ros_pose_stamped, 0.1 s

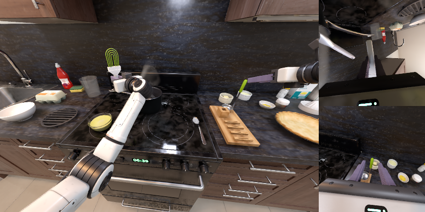R 601 -528 239, 88 -4 -47, -4 -100 0, 50. L 737 171 226, 79 60 -9, -60 80 5, 19. Base. Head -6 35. Camera 158 -9 431, 82 -8 -57, -10 -99 0
right_pose: {position: {x: 0.6008, y: -0.5282, z: 0.2389}, orientation: {x: 0.858, y: -0.019, z: 0.513, w: 0.012}}
right_gripper: {position: 0.0499}
left_pose: {position: {x: 0.7372, y: 0.1707, z: 0.2265}, orientation: {x: -0.220, y: 0.706, z: 0.230, w: 0.632}}
left_gripper: {position: 0.0189}
base: {forward: 0.0000, left: 0.0000, turn_left: 0.000}
head: {pan: -0.101, tilt: 0.610}

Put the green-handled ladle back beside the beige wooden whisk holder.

right_pose: {position: {x: 0.6008, y: -0.5281, z: 0.2397}, orientation: {x: 0.858, y: -0.019, z: 0.513, w: 0.011}}
left_pose: {position: {x: 0.7387, y: 0.1682, z: 0.2218}, orientation: {x: -0.238, y: 0.713, z: 0.208, w: 0.625}}
left_gripper: {position: 0.0000}
base: {forward: 0.0001, left: -0.0001, turn_left: 0.000}
